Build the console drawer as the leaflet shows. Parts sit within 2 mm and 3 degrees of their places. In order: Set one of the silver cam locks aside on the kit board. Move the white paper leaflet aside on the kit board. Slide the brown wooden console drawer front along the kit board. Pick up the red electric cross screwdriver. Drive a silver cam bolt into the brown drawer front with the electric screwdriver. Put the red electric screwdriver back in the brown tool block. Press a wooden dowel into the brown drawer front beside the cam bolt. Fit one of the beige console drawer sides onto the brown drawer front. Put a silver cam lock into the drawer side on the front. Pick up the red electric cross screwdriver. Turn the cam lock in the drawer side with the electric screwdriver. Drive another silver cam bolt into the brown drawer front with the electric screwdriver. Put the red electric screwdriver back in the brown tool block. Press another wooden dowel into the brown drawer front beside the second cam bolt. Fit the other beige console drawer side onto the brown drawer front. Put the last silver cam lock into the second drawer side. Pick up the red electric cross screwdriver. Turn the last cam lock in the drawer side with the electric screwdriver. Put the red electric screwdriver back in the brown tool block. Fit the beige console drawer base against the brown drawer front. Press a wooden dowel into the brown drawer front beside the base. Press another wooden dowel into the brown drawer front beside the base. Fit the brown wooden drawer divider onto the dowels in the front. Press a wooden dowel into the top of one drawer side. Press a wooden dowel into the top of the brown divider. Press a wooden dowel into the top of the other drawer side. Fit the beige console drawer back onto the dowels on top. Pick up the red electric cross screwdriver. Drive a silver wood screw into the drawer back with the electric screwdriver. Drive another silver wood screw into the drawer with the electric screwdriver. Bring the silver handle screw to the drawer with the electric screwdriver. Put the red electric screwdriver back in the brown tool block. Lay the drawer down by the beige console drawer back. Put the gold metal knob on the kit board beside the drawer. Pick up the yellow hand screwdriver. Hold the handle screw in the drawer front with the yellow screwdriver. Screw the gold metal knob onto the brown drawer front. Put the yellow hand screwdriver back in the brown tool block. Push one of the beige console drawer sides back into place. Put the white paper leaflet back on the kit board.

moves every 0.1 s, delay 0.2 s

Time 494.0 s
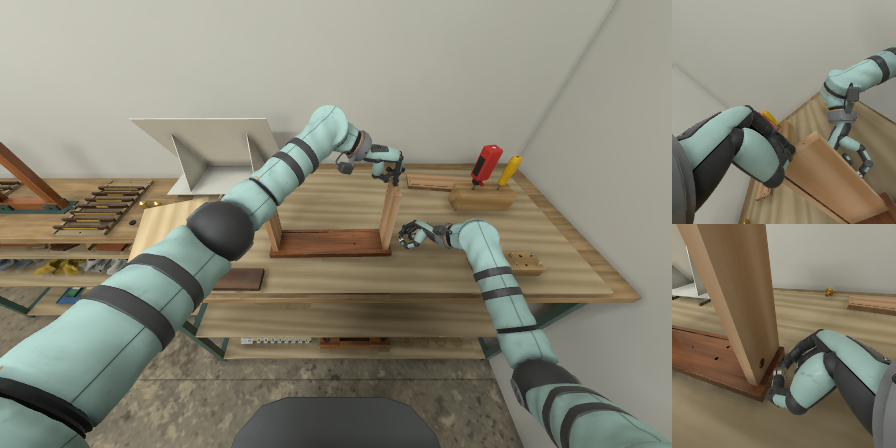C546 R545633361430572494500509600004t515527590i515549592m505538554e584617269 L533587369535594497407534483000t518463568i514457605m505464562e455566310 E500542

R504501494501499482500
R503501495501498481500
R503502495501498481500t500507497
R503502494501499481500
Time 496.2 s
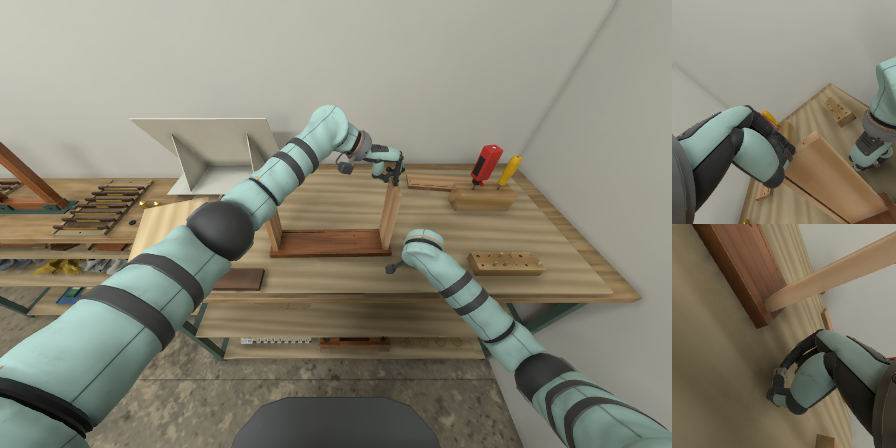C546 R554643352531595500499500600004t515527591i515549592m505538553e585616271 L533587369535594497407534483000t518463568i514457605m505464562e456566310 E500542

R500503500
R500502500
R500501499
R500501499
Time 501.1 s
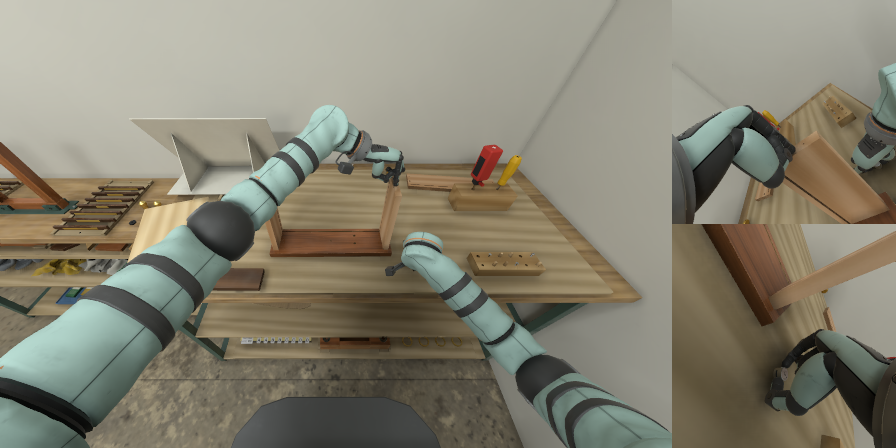C546 R554645352531595500499500600010t515523590i514554593m505538553e585616270 L533587369535594497407534483000t518463568i514458605m505464562e455566310 E500542

R500499499m500500505
Rm500500505
Rm500500505
Rm500500504
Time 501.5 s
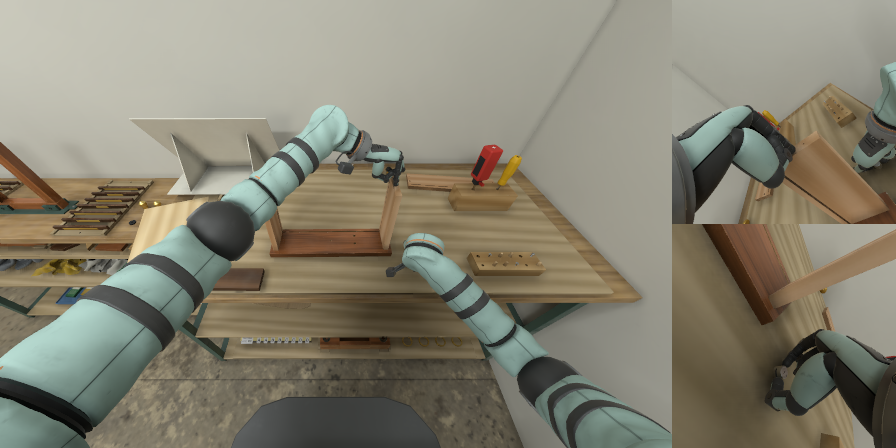C546 R554645351531595501499500600010t515523590i514555592m505537557e585616270 L533587369535594497407534483000t518463568i514458605m505464562e455566310 E500542

Rm500500503 Li499497500
Rm500500502
R499499499
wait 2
Ri500499500
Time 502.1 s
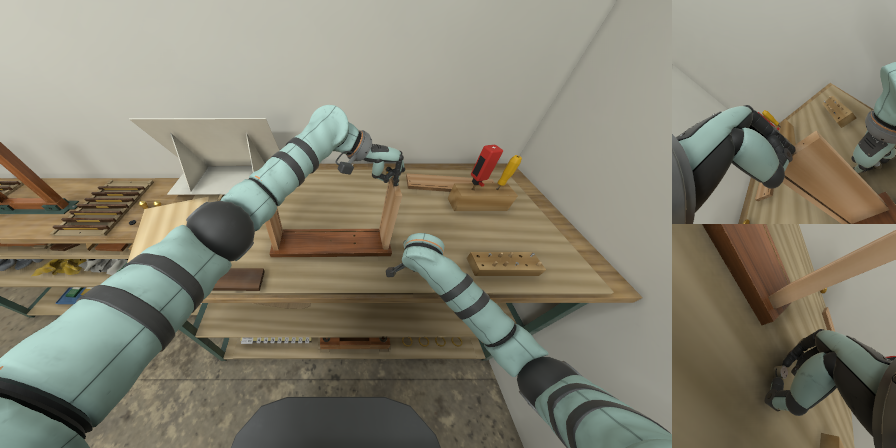C546 R554645351531595501499500600010t515523590i514556592m505537562e585616270 L533587369535594497407534483000t518463568i514457605m505464562e455566310 E500542

Rt500505500i501495500
hold
Ri501495500
Ri500495500
Rt500498499i500498499
Rt500501498i500497497m500500498
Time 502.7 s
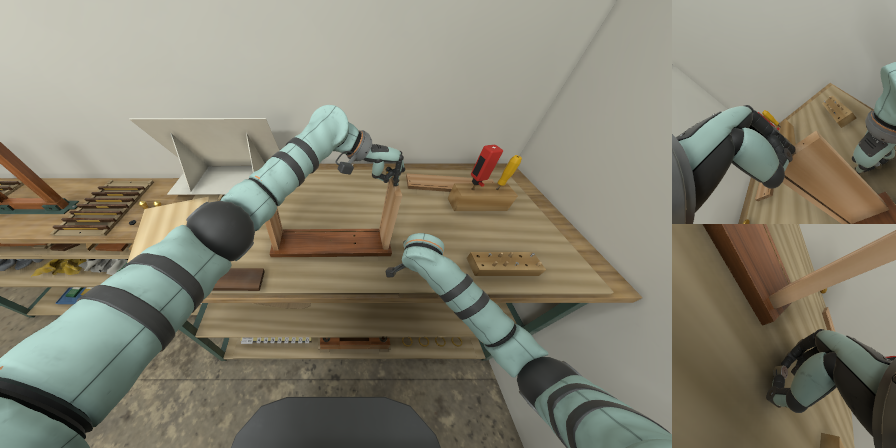C546 R554645351531595501499500600004t515527591i515551592m505537562e585616270 L533587369535594497407534483000t518463568i514457605m505464562e455566310 E500542

R499499500t501504497i501495496m500500497
Ri501496498
Rt501506498i501496499m500500497
hold
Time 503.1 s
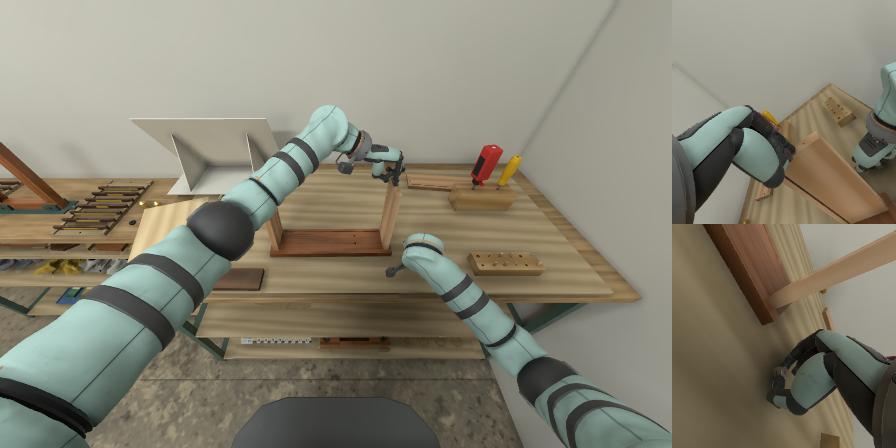C546 R554645351531595501499500600004t515526589i515549590m505537561e585616270 L533587369535594497407534483000t518463568i514457605m505464562e455566310 E500542

Ri500495499m500500497
Ri500494498
hold
R500494499t500506498i501494497m500500498
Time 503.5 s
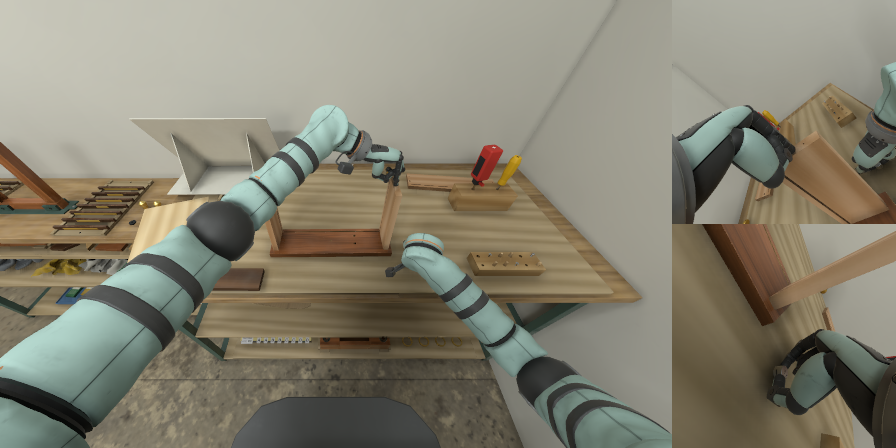C546 R554645351531595501499500600003t515527590i515549591m505537557e585616270 L533587369535594497407534483000t518463568i514457605m505464562e455566310 E500542

R500487499
R499481500499500503500
R499478502499501506500m500501498
R499482503499501510500
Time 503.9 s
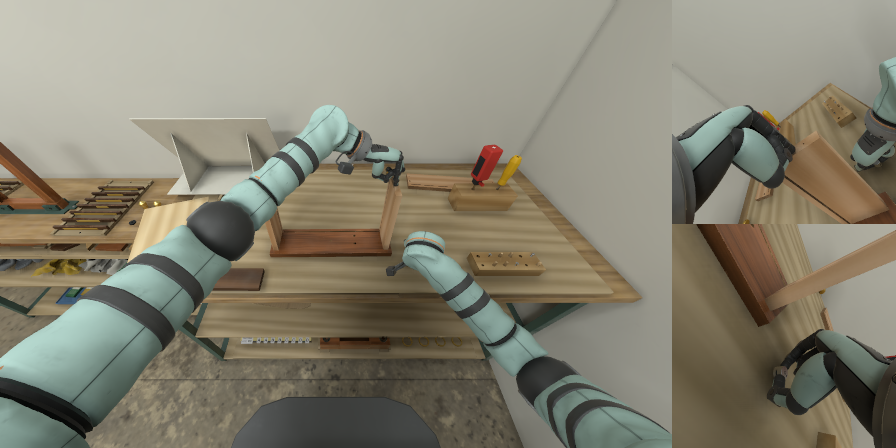C546 R554641351530595501499500600003t515527590i515549592m505537555e585616271 L533587369535594497407534483000t518463568i514457605m505464562e455566310 E500542

R498490504499501515500
R497496505499501518500
R498498505499501518500
R498498505499501518500
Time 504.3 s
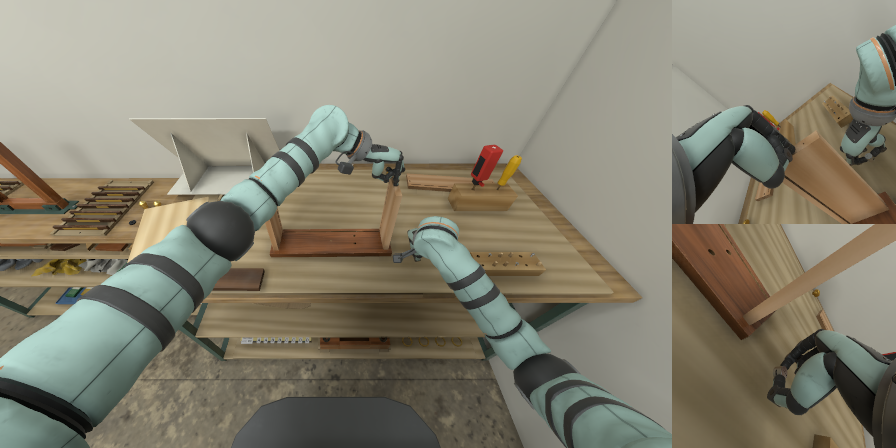C546 R553635352516599499500501600004t515527590i515549592m505538553e585616271 L533587369535594497407534483000t518463568i514457605m505464562e456566310 E500542

R497497505499501518500
R498497505498501518500
R498498505498501518500
R498499505499501518500
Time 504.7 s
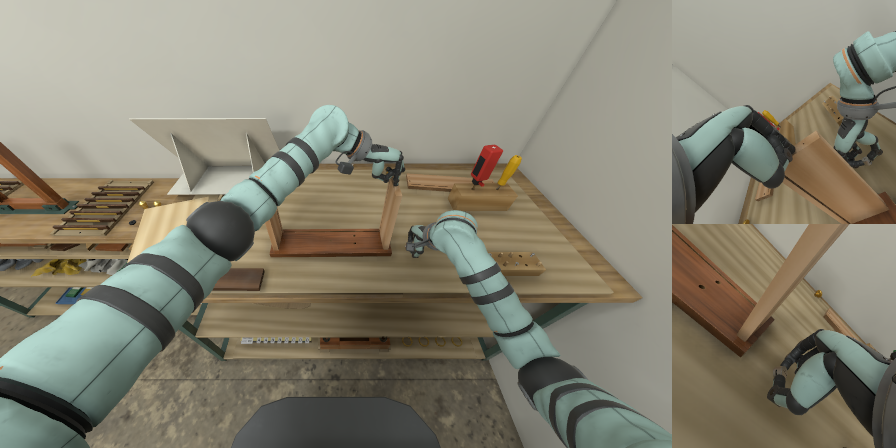C546 R551635355484599496501504600004t514527590i515549592m505538553e586616270 L533587369535594497407534483000t518463568i514457605m505464562e455566310 E500542

R497499505499501518500
R497498505499501518500
R497498505499501518500
R497499505499501518500
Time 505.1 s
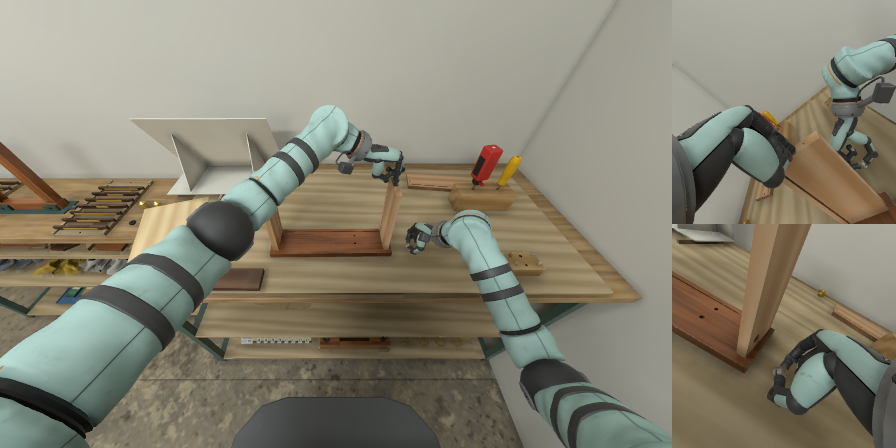C546 R549634357458591494501507600004t514527590i515549592m505538553e586616269 L533587369535594497407534483000t518463568i514457605m505464562e455566310 E500542

R497499505499501517500
R497499505499501517500
R497499505499501518500
R497500504499501518500
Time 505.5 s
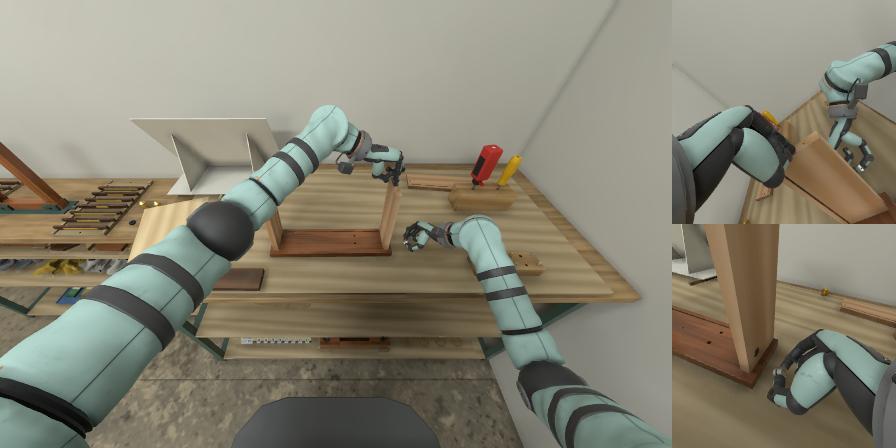C546 R547634360438578494501508600004t514527590i515549592m505538553e585617269 L533587369535594497407534483000t518463568i514457605m505464562e455566310 E500542

R497500504498501518500
R496500505498501518500
R496500505499502518500
R494501504499502517500
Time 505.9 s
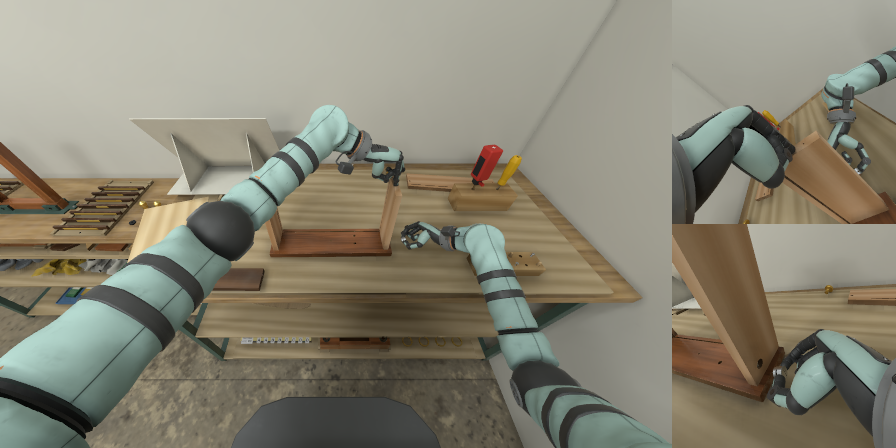C546 R545633362419558493499511599004t514527590i515549592m505538553e583618269 L533587369535594497407534483000t518463568i514457605m505464562e455566310 E500542

R491502504499501515500
R489505503499500511500
R487507501
R490505500
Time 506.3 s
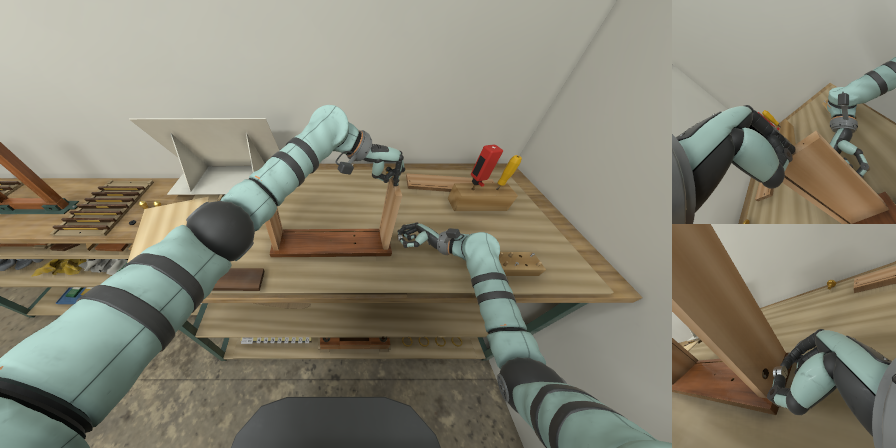C546 R543633364406535494498512599004t514527590i515549592m505538553e578619270 L533587369535594497407534483000t518463568i514457605m505464562e455566310 E500542

R495502499
hold
hold
Li500498500
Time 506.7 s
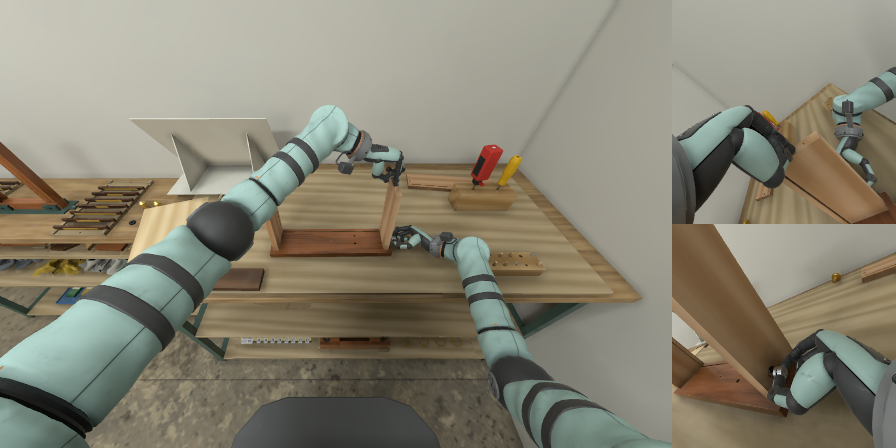C546 R539636364405530493497513599004t514527590i515549592m505538553e575619271 L533587369535594497407534483000t518463568i514457605m505464562e455566310 E500542

R498498501
R497498501
R496499500
R497499500
R498499500
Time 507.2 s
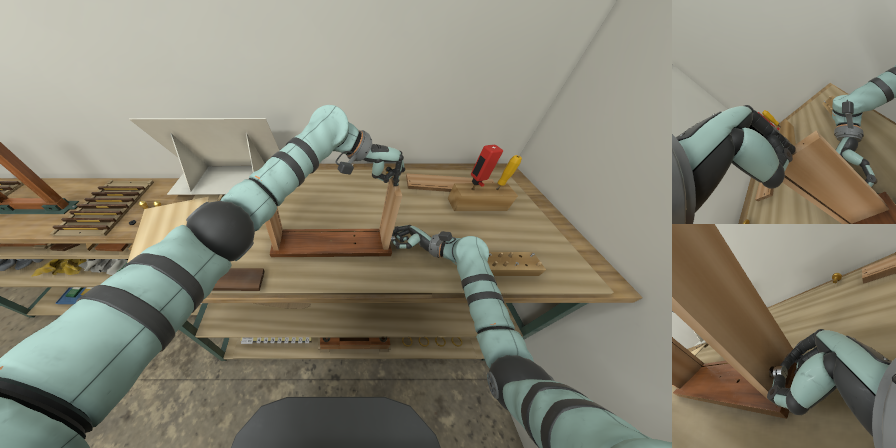C546 R538636364405531493497513599004t514527590i515549592m505538553e575619271 L533587369535594497407534483000t518463568i514457605m505464562e455566310 E500542

Li499498500
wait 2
R499498500
R498498500
R497499499
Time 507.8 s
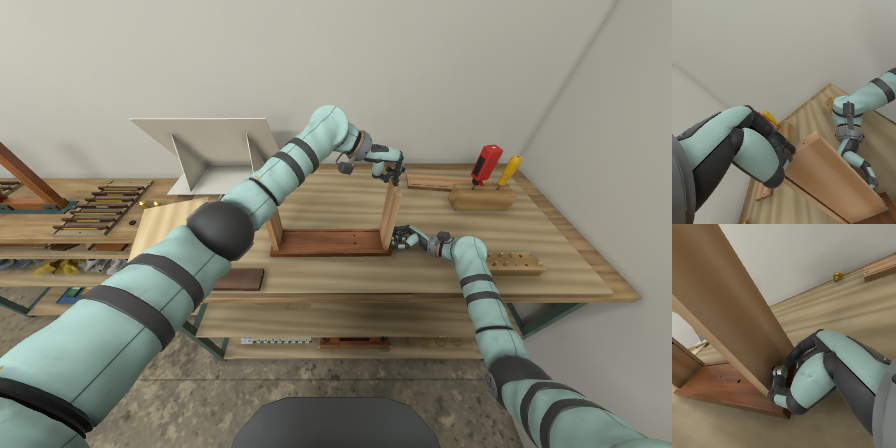C546 R537636365405531493497513599004t514527590i515549592m505538553e575619271 L533587369535594497407534483000t518463568i514457605m505464562e455566310 E500542

R497499499
hold
R498499500
R497499500
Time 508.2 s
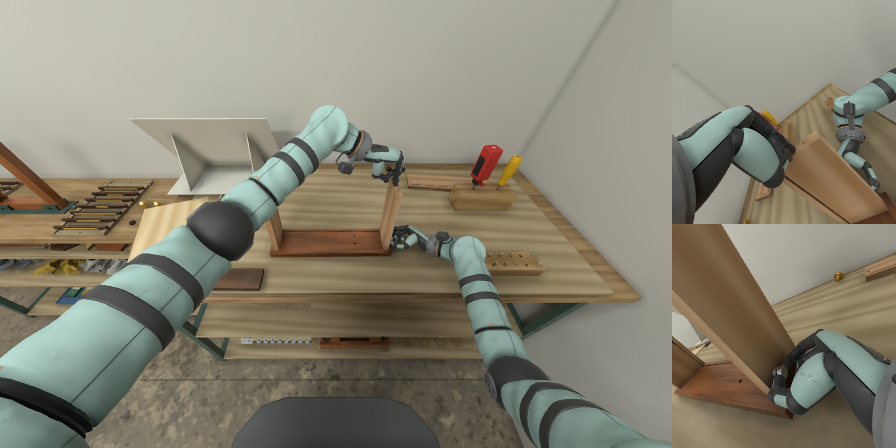C546 R536636365405531493497513599004t514527590i515549592m505538553e574619271 L533587369535594497407534483000t518463568i514457605m505464562e455566310 E500542

hold
hold
R497498499
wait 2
R499499499 Li499497500
